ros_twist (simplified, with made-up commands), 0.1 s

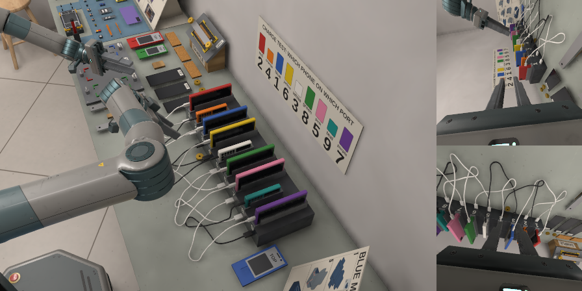R 650 67 186, 55 7 -83, -12 99 1, 40. L 607 405 204, 67 -74 0, 0 0 -100, 25. Base. Camera 435 -801 1122, 26 60 -75, 92 -40 0

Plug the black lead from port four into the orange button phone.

right_twist: {linear: {x: -0.115, y: -0.195, z: 0.027}, angular: {x: 0.01, y: 0.02, z: 0.14}}
right_gripper: {position: 0.040}
left_twist: {linear: {x: 0.000, y: 0.000, z: 0.000}, angular: {x: 0.00, y: 0.00, z: 0.00}}
left_gripper: {position: 0.025}
cmd_vel: {linear: {x: 0.000, y: 0.000}, angular: {z: 0.00}}
